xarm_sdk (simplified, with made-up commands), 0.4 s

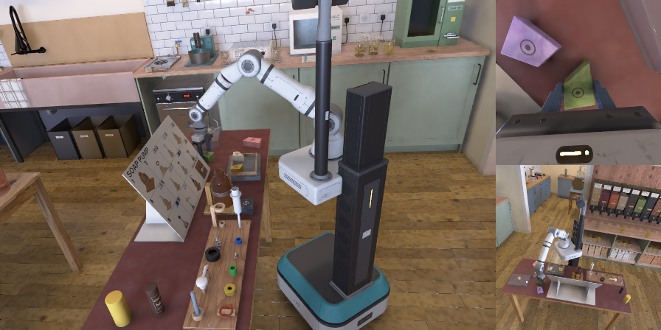R 507 418 34, 0 0 -100, 48 -87 0, 51. Base. Camera -957 899 850, 77 -38 -51, -49 -87 -9
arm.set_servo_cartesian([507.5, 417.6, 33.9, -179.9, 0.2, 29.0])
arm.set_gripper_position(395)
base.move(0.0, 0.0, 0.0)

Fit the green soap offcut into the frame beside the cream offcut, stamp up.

arm.set_servo_cartesian([505.4, 415.9, 53.5, -179.9, 0.2, 29.0])
arm.set_gripper_position(355)
